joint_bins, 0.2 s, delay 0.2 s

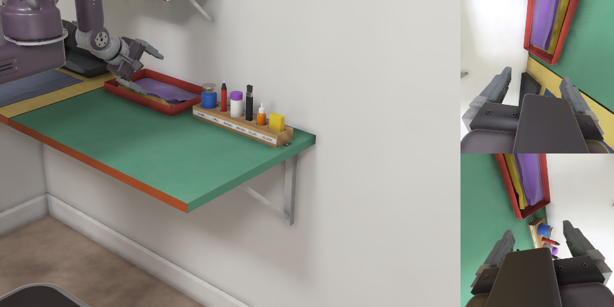R joints -22 10 89 78 23 -49 -91, 442 -105 142, 78 0 -62, 62 0 78, 94. L joints -9 31 60 103 8 -66 -88, 439 160 141, 78 1 -62, -62 0 -78, 94. Torso joints 811. Base. Camera -727 -1430 767, 67 59 -44, 66 -75 0

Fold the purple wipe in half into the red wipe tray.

128 139 114 139 126 121 131 255 128 128 128 128 128 128 128 255 128 128 128 128
